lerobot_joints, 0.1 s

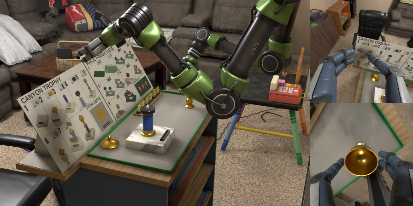R joints 19 0 102 37 -87 113, 489 -290 906, 0 0 -100, -63 -77 0, 79, tips 0 -48 146, 12 48 147, -12 48 147. L joints 20 17 123 48 -91 82, 648 320 1229, 81 14 -57, 17 -98 0, 32, tips 0 25 146, 12 -24 147, -12 -24 147. Torso joints 726. Base. Camera -16 1388 1614, 34 -84 -41, -93 -37 -1
{"right_j1.pos": 19.1, "right_j2.pos": 0.4, "right_j3.pos": 102.0, "right_j4.pos": 37.5, "right_j5.pos": -86.9, "right_j6.pos": 113.4, "right_grip.pos": 62, "right_thumb_x.pos": 0.0, "right_thumb_y.pos": -47.6, "right_thumb_z.pos": 145.8, "right_index_x.pos": 11.5, "right_index_y.pos": 48.1, "right_index_z.pos": 146.7, "right_middle_x.pos": -11.5, "right_middle_y.pos": 48.3, "right_middle_z.pos": 146.8, "left_j1.pos": 20.2, "left_j2.pos": 17.3, "left_j3.pos": 122.5, "left_j4.pos": 48.1, "left_j5.pos": -90.5, "left_j6.pos": 82.0, "left_grip.pos": 25, "left_thumb_x.pos": 0.0, "left_thumb_y.pos": 24.8, "left_thumb_z.pos": 145.7, "left_index_x.pos": 11.5, "left_index_y.pos": -24.0, "left_index_z.pos": 146.6, "left_middle_x.pos": -11.5, "left_middle_y.pos": -23.9, "left_middle_z.pos": 146.6, "t1.pos": 725.8, "forward.pos": 0.0, "left.pos": 0.0, "turn_left.pos": 0.0}

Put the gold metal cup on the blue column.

{"right_j1.pos": 19.1, "right_j2.pos": 0.4, "right_j3.pos": 102.1, "right_j4.pos": 37.5, "right_j5.pos": -86.9, "right_j6.pos": 113.4, "right_grip.pos": 55, "right_thumb_x.pos": 0.0, "right_thumb_y.pos": -42.5, "right_thumb_z.pos": 145.6, "right_index_x.pos": 11.5, "right_index_y.pos": 42.7, "right_index_z.pos": 146.7, "right_middle_x.pos": -11.5, "right_middle_y.pos": 42.6, "right_middle_z.pos": 146.8, "left_j1.pos": 20.2, "left_j2.pos": 17.3, "left_j3.pos": 122.6, "left_j4.pos": 48.1, "left_j5.pos": -90.5, "left_j6.pos": 82.0, "left_grip.pos": 25, "left_thumb_x.pos": 0.0, "left_thumb_y.pos": 25.0, "left_thumb_z.pos": 145.7, "left_index_x.pos": 11.5, "left_index_y.pos": -24.7, "left_index_z.pos": 146.4, "left_middle_x.pos": -11.5, "left_middle_y.pos": -23.6, "left_middle_z.pos": 146.5, "t1.pos": 725.8, "forward.pos": -0.1, "left.pos": 0.1, "turn_left.pos": 0.0}
